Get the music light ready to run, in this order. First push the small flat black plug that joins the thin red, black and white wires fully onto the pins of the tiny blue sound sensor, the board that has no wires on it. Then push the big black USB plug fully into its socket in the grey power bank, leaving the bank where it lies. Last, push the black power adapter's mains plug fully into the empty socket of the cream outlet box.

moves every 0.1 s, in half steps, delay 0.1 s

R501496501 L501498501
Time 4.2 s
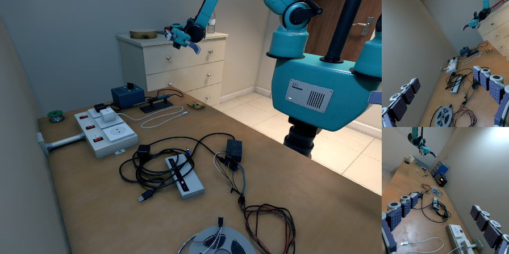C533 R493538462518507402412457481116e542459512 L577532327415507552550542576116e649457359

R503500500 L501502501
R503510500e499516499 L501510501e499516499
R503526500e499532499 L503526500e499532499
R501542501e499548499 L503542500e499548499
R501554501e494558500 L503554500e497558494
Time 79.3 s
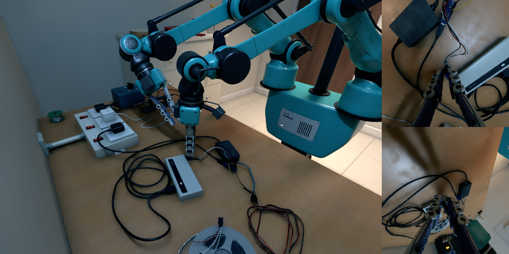C533 R486583394553578467583444502015e544503462 L500601374500600500486500401012e595500404

L503506500
hold
L503496500500500500488
L503496500
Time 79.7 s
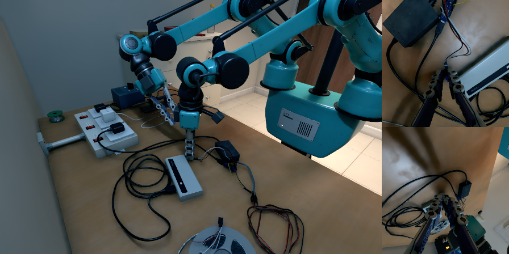C533 R486582394553578467583444502015e544503462 L500603374500600500486500401012e594501404

hold
hold
hold
hold
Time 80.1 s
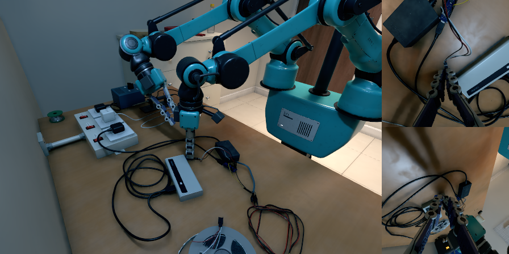C533 R486582394553578467583444502015e544503462 L500603375500600500486500401003e594501404

L503476500501502501500
L503458500501506504500
L504456502501520513500
L504472504498532521500
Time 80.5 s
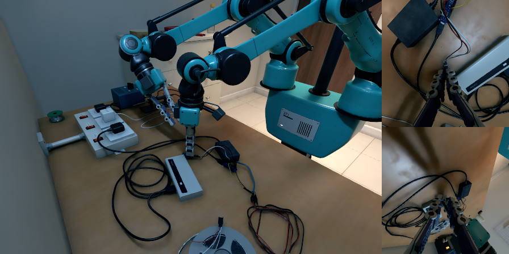C533 R486582394553578467583444502015e544503462 L500598375498600501482500402003e596498404

L504486504499542528500
L505494506497548532500
L505496506495550534500
L507498507494550535500
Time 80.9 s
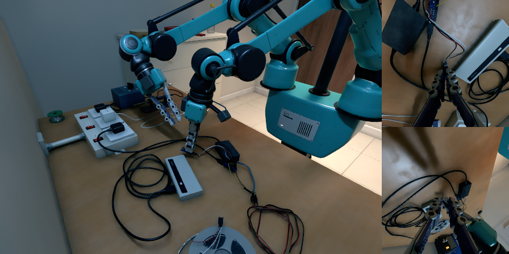C533 R486582394553578467583444502015e544503462 L501597376481598502457493410003e603490405

L505496509490550536500
L505496509487548536500
L507496507484548536500
L507496507481546536500
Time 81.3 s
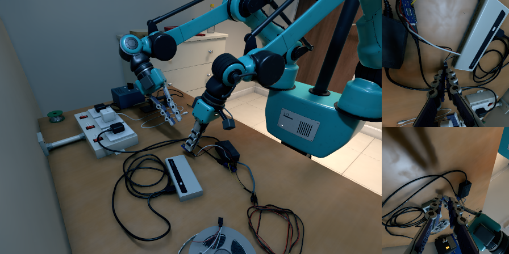C533 R486582394553578467583444502015e544503462 L501597377461592504436476427003e608484405

L507498507477544537500
L507496507474542537500
L507496507471540537500
L505496506468538537500
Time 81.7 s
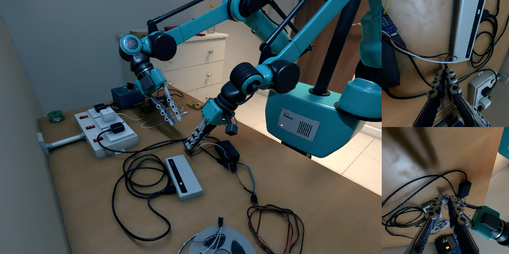C533 R486582394553578467583444502015e544503462 L502597378443582503428452450003e611482405

L505496506466534536500
L507496507463532536500
L507496507461530535500
L507496507460528533500
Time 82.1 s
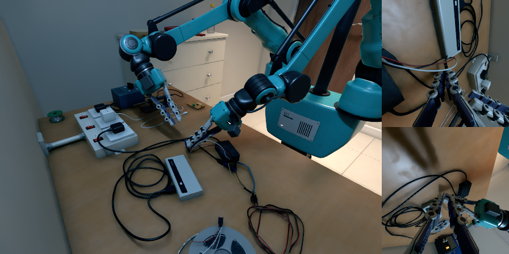C533 R486582394553578467583444502015e544503462 L502597380427568500434429477003e611482404

L505496506466522528500
L505498506473516521500
L504496504485510513500
hold
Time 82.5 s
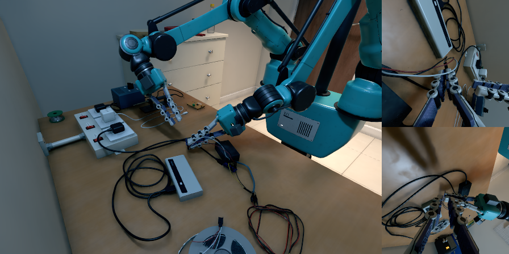C533 R486582394553578467583444502015e544503462 L503597381418557498443418497003e609484403

hold
L501498499
hold
hold
R513510494
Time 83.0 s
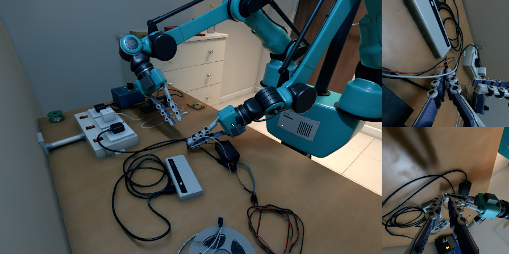C533 R486582394553578467583444502015e544503462 L503597380417556498444417498003e608485403

R526526487
R539542478
R542548475 L503496500499500501500
R539544478
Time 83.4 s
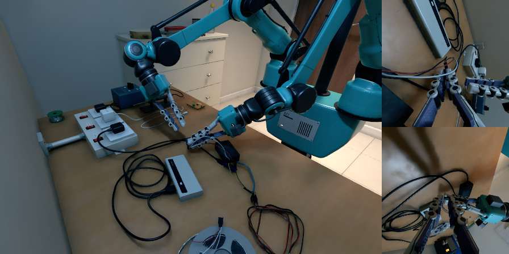C533 R491589391553578467583444502015e545503460 L503597380417556498444417498003e608485403

R531534483
R523526487
R516518491
R512510495
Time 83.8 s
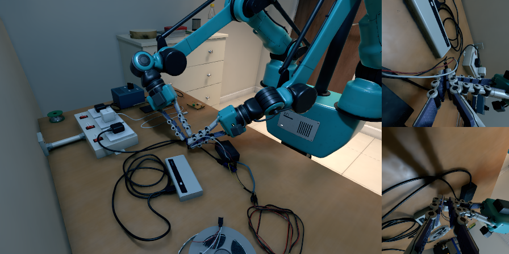C533 R496595388553578467583444502015e545503458 L503597381417556498444417498003e608485403

hold
R504498499
hold
R501498499500500500492
hold
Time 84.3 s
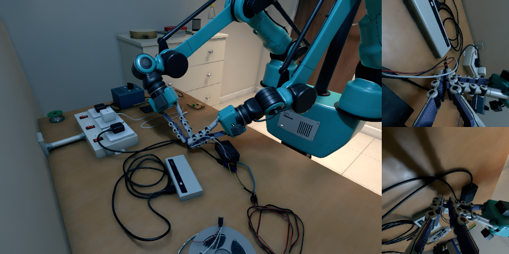C533 R496595388553578467583444502015e546503458 L503597380417556498444417498003e608485403

R501496501
hold
hold
hold
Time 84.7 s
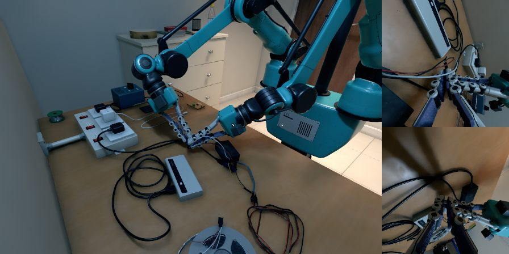C533 R496595388553578467583444502007e545503458 L503597381417556498444417498003e608485403

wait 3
L501496499500500500510
L501496499500500500506
hold
hold
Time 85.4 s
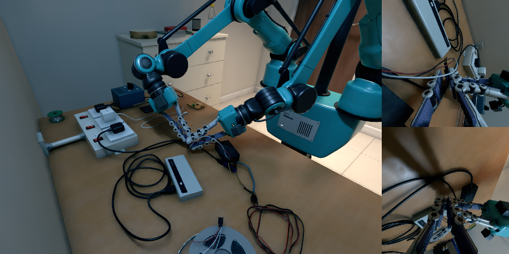C533 R496595388553578467583444502007e546503458 L503597380417556498444417498012e608485403

L501498501
hold
L504496502
L521484503
L541470501
L558454502
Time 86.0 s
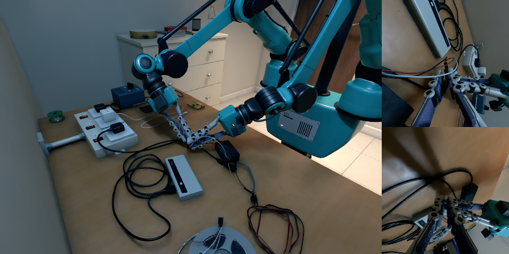C533 R496595388553578467583444502007e546503458 L504596381417556498444417498012e610483403

L564440502
L557420500
L548404497501500499500
R501498501500496508500 L553400487500504492500
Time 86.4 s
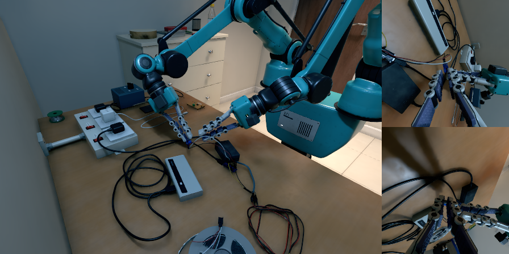C533 R496595388553578467583444502007e545503458 L514585381417556498444417498012e623473407

R503500503496494517500 L564408472499510484500
R503502506496488528500 L582434453497516476500
R504502507494486535500 L592462441497520470500
R502502509495484539500 L600482434498522464500
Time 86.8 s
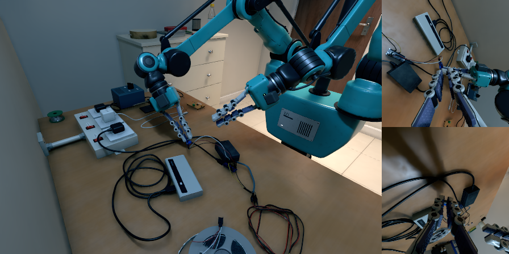C533 R496596389546583468588453507007e549498458 L525572376424565502435424502012e641464411

R501502510494482541500 L598490436498522464500
R501504510494482541500 L585492445497518470500
R501504510494482541500 L564494458498514477500
R501502510494482541500 L540496475499508484500
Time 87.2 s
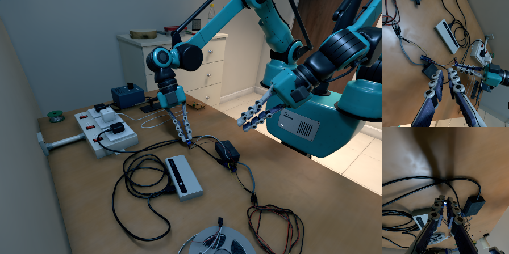C533 R496597390529590468595475518007e556490460 L541570365438578510423437512012e647463411

R501502510494484538500
R502506509496488531500
R503512506496492522500
R503518503498494513500
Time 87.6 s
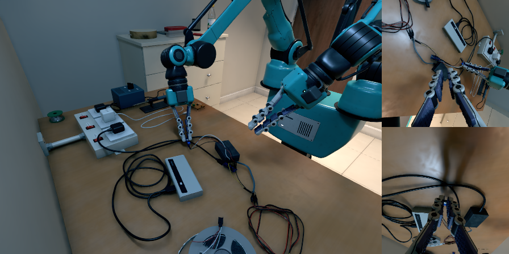C533 R496598392513594467596496527007e561484462 L544570363442581511420441514012e647463411

R501520501
R500516500
hold
R501500501
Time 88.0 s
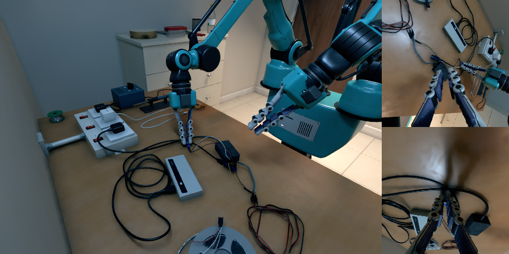C533 R496602392510594467596500529007e560485461 L544570363443581511420442514012e647463411

hold
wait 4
R500496503
hold
hold
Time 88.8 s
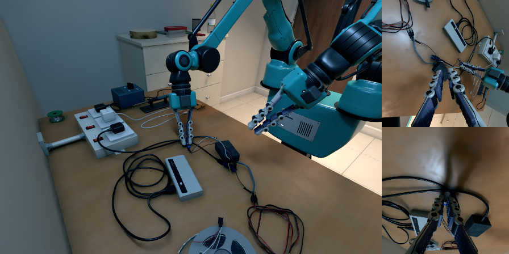C533 R496602392510594467596500529007e560485461 L544570363443581511420441514012e647463411

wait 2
R503498500
R503500500
hold
R500500500
R500500500
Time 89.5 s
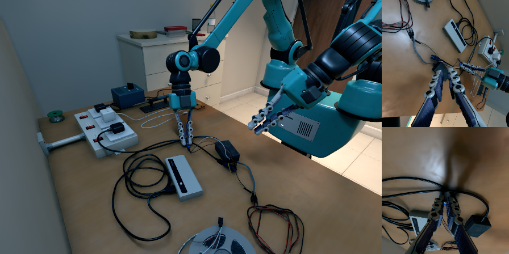C533 R496603392510594467596500529007e560485461 L544570363443581511420441514012e647463411

hold
hold
R501498501
R501500501
hold
R501496501
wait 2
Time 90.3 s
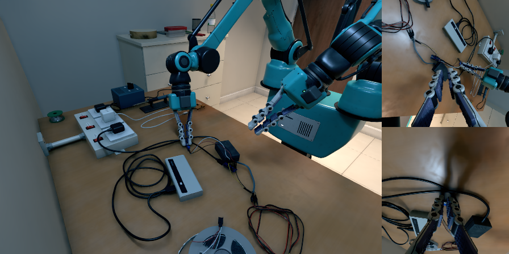C533 R496603392510594467596500529007e560486461 L544570363443581511420441514012e647463411

hold
hold
hold
R501498501500500500508
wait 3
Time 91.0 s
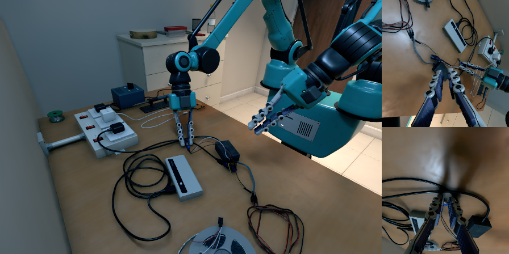C533 R496603392510594467596500529015e560486461 L544570363443581511420441514012e647463411

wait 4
R500480506
R499464511500500500540
R503450519500500500540
R512446522500500500540
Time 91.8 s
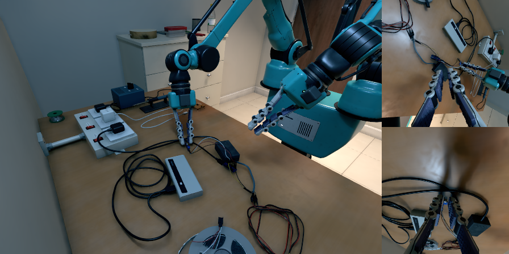C533 R496600393510594467596500529015e561483463 L544570363443581511420441514012e647463411

R533440524497500500540
R557438524494500500534
R586450514485500495500
R606470501475498493500
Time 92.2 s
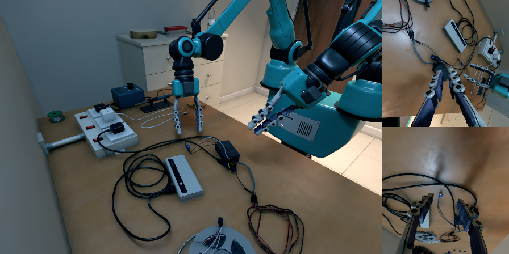C533 R502590397510593465596500529062e570475468 L544570363443581511420441514012e647463411

R614490489467498490500
R610502482467498490500
R585514477474498492500
R555520477
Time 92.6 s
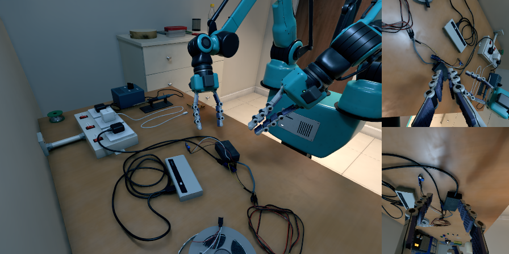C533 R520589395515585449596501529062e575471471 L544570363443581511420441514012e647463410

R526518484
R510508491497498497500
hold
hold
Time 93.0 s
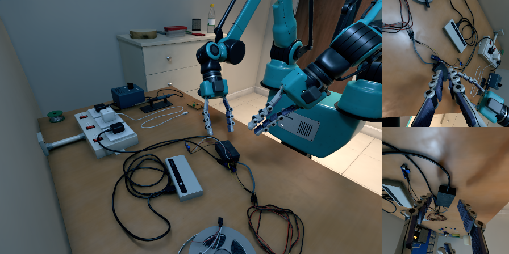C533 R525592392517582446595500530062e574472470 L544570363443581511420442514012e647463410

R501498501500500500500
hold
R503508494
R507524483500502500500
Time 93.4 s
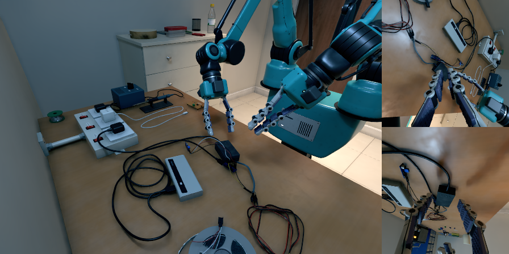C533 R525592392517582445595500530062e574473469 L544570363443581511420441514012e647463410

R511540474
R513544470
R511536476
R508520488
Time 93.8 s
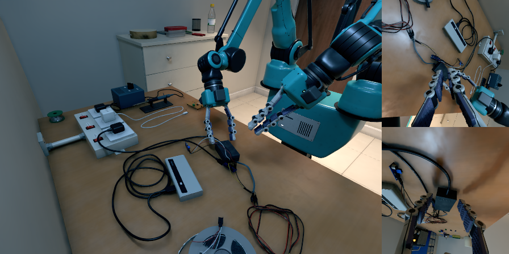C533 R527599387517582445596500529062e570477464 L544570363443581511420442514012e647463411

hold
hold
hold
R500496500500500500482
hold
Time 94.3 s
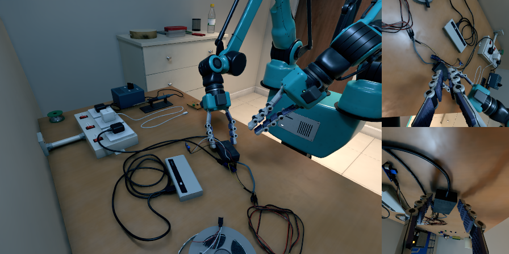C533 R527600387517582445596500529062e570477463 L544570363443581511420441514012e647463411

hold
hold
R501498501
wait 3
R501498504500504500500
R501498507499510501500
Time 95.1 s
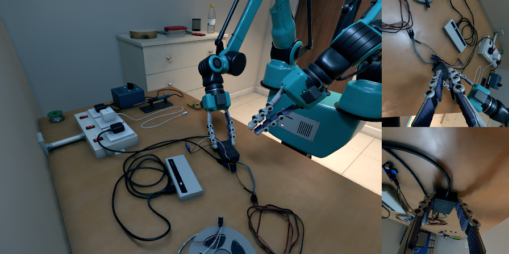C533 R527600387517582445596500529049e570477464 L544570363443581511420441514012e647463410

R502498511499516501500
R505498514500520500500
R506498516500520500500
R505498514500516500500
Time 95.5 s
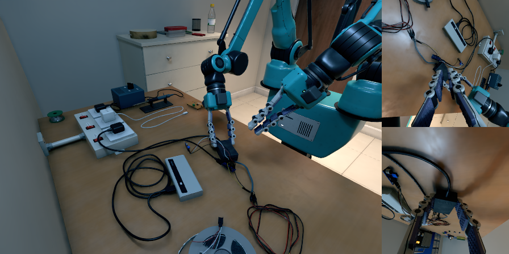C533 R527600388512582444598500520049e571476465 L544570363443581511420441514012e647463410

R504498510500512500500
hold
R501498504500502500512
R501498501
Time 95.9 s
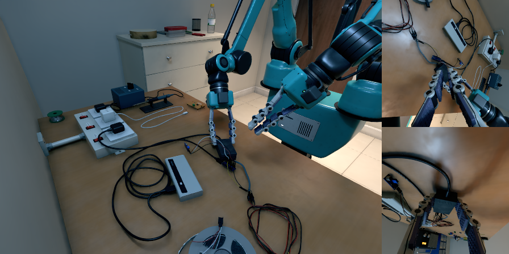C533 R528600390508582443599500514049e572475465 L544570363443581511420441514012e647463410

hold
hold
hold
R501496501
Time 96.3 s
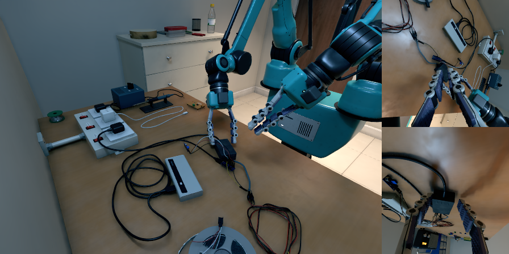C533 R528600390508582443599500514061e572475465 L544570363443581511420441514012e647463410

hold
hold
R501496501500500500516
hold
hold
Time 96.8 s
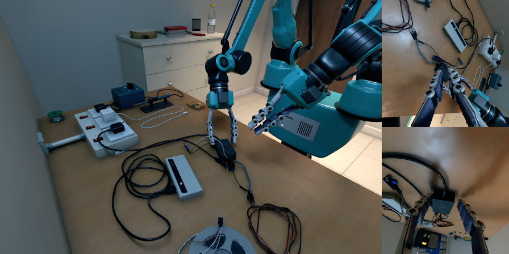C533 R528600390508582443599500514066e572475465 L544570363443581511420441514012e647463410

hold
hold
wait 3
R499476514 L512488495500500500540
R496456531 L523478490500500500540
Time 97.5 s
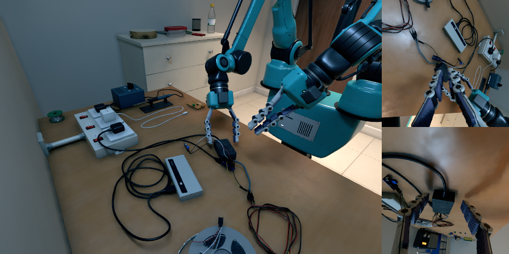C533 R527599391508582443599500514077e573475466 L545570362443581511420442514012e647463411

R493436549499504501500 L532468485500500500540
R488428562499508501500 L536464483500500500540
R478424574500514500500 L536464481500500500540
R467424586500522500500 L536466481500500500518
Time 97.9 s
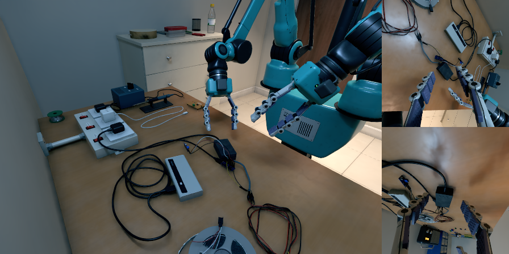C533 R525589400506582443599500510077e581468476 L550565360443581511420442514068e652462413

R460424598500528500500 L534468480
R456424604500532500500 L529472485
R453424607500532500500 L520480490
R454428601500532500500 L510488496
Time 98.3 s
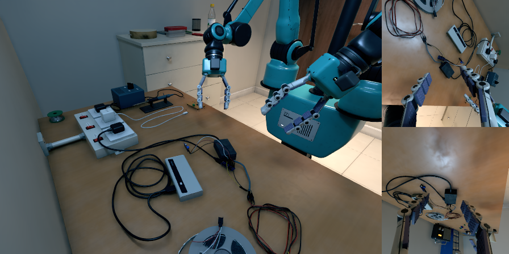C533 R518576417497582443600500493077e593462487 L555560357443581511420441514070e656461415

R460440587499528501500
R471454566500522503500
R482470540
R492484518501506501500
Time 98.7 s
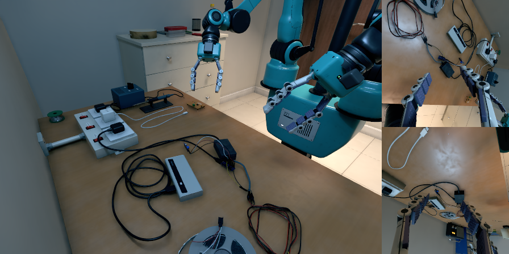C533 R513567429488582443598500480077e601460493 L555560357443581511420442514070e656461416

hold
R500498503500502500500
R501498501
hold
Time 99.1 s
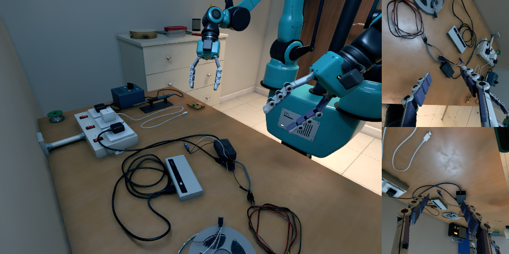C533 R512567430488582444598500479077e602460493 L555560357443581511420442514070e656461416

hold
hold
hold
hold
